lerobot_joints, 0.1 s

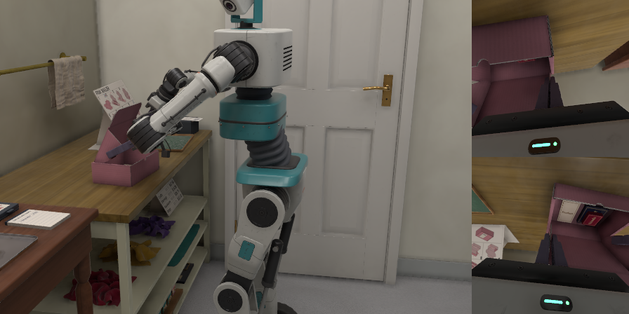R joints 58 38 -74 119 31 -89 74, 516 -131 151, 60 0 -80, 0 100 -1, 7. L joints 47 29 -88 113 -14 -83 90, 530 77 112, 88 -1 -47, 0 100 -1, 2. Torso joints 389. Base. Camera -331 1634 577, 25 -93 -26, -97 -26 1
{"right_j1.pos": 58.2, "right_j2.pos": 37.6, "right_j3.pos": -73.5, "right_j4.pos": 119.1, "right_j5.pos": 30.6, "right_j6.pos": -88.7, "right_j7.pos": 73.8, "right_grip.pos": 6, "left_j1.pos": 47.1, "left_j2.pos": 29.0, "left_j3.pos": -87.9, "left_j4.pos": 112.5, "left_j5.pos": -13.9, "left_j6.pos": -82.8, "left_j7.pos": 90.1, "left_grip.pos": 1, "t1.pos": 388.9, "forward.pos": 0.0, "left.pos": 0.0, "turn_left.pos": 0.0}

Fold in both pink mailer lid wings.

{"right_j1.pos": 56.4, "right_j2.pos": 39.2, "right_j3.pos": -75.2, "right_j4.pos": 121.5, "right_j5.pos": 25.4, "right_j6.pos": -86.7, "right_j7.pos": 75.0, "right_grip.pos": 7, "left_j1.pos": 45.9, "left_j2.pos": 29.1, "left_j3.pos": -89.9, "left_j4.pos": 111.5, "left_j5.pos": -19.4, "left_j6.pos": -82.3, "left_j7.pos": 91.4, "left_grip.pos": 0, "t1.pos": 389.0, "forward.pos": 0.0, "left.pos": 0.0, "turn_left.pos": 0.0}
